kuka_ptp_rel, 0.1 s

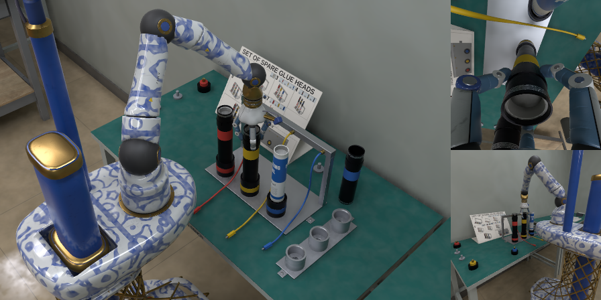R joints -42 37 -55 115 40 49 157, 470 -12 970, 0 -1 -100, -98 22 0, 50, tips 0 -33 146, 32 13 146, -26 20 146. Torso joints 594. Base. Camera -464 -932 2132, 49 55 -68, 74 -67 0

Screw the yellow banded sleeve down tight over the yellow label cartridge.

PTP_REL {A1 -0.06, A2 -0.08, A3 -0.11, A4 -0.07, A5 -0.11, A6 0.13, A7 0.08}
GRIP(37.0)
SET_thumb({thumb_x -0.5, thumb_y -13.5, thumb_z 5.0})
SET_index({index_x 19.0, index_y 5.0, index_z 8.5})
SET_middle({middle_x -12.6, middle_y 15.5, middle_z 10.0})
